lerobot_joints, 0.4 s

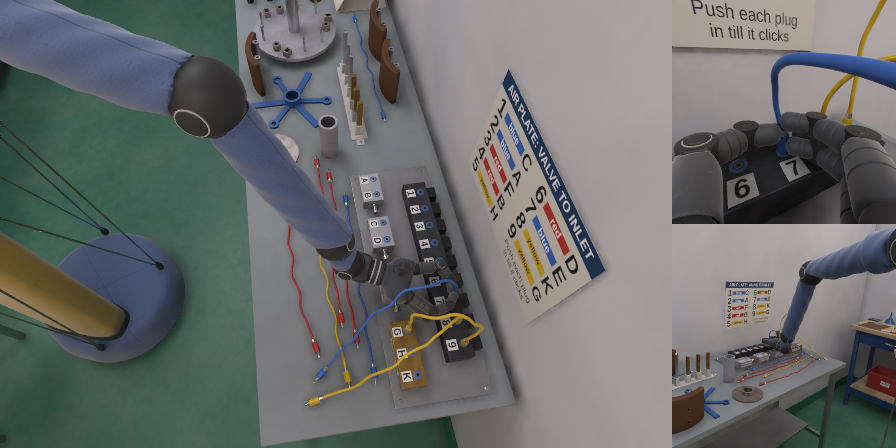R joints -23 81 -68 59 -4 -61 -82, -19 -1285 71, -9 -99 -10, -99 9 -5, 1, tips 0 -14 159, 15 5 160, -15 13 161. Torso joints 899. Base. Camera -386 -1089 1041, 46 11 -88, 20 -98 -1
{"j1.pos": -23.1, "j2.pos": 81.5, "j3.pos": -68.4, "j4.pos": 59.3, "j5.pos": -3.5, "j6.pos": -61.4, "j7.pos": -82.0, "grip.pos": 1, "thumb_x.pos": 0.0, "thumb_y.pos": -14.3, "thumb_z.pos": 158.7, "index_x.pos": 15.2, "index_y.pos": 4.8, "index_z.pos": 160.4, "middle_x.pos": -15.2, "middle_y.pos": 13.2, "middle_z.pos": 160.7, "t1.pos": 899.3, "forward.pos": 0.0, "left.pos": 0.0, "turn_left.pos": 0.0}

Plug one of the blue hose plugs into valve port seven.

{"j1.pos": -22.9, "j2.pos": 81.1, "j3.pos": -68.4, "j4.pos": 58.9, "j5.pos": -3.3, "j6.pos": -61.7, "j7.pos": -82.2, "grip.pos": 16, "thumb_x.pos": 0.0, "thumb_y.pos": -23.9, "thumb_z.pos": 160.1, "index_x.pos": 15.2, "index_y.pos": 23.2, "index_z.pos": 160.3, "middle_x.pos": -15.2, "middle_y.pos": 22.0, "middle_z.pos": 160.4, "t1.pos": 899.2, "forward.pos": 0.1, "left.pos": -0.1, "turn_left.pos": 0.0}
